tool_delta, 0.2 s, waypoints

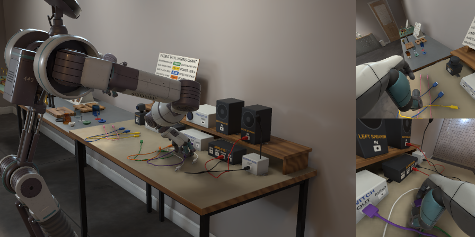R 40 765 2142, 26 93 26, 71 0 -71, 18, tips 24 31 134, 25 85 135, 9 54 93. L -381 535 2497, 20 97 14, 59 0 -81, 20, tips 24 -30 134, 25 -87 135, 8 -54 93. Base. Camera 1571, 0 26 97, 100 0 0

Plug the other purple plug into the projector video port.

R498501493500500500499t500500500i500500500m500500500 L500500500t500500500i500500500m500500500 B500500500
